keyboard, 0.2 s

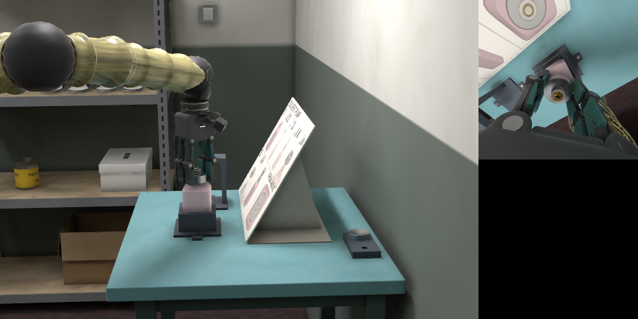R -105 419 1587, 0 100 0, -77 0 -64, 44. Base. Camera 553, 0 24 97, 100 1 0

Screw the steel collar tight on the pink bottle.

> s1 e10 x8
